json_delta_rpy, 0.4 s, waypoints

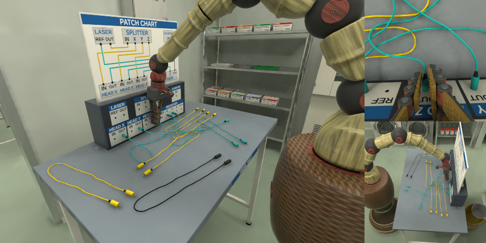R 748 -118 55, 15 -4 -99, 25 97 -1, 12. Base. Camera 294 605 418, 36 -84 -40, -92 -39 -2

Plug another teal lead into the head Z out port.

{"arm": {"position": {"x": 0.4, "y": -0.1, "z": 0.1}, "rotation": {"roll": 0.1, "pitch": -0.4, "yaw": 0.0}, "grip": 0.19}}
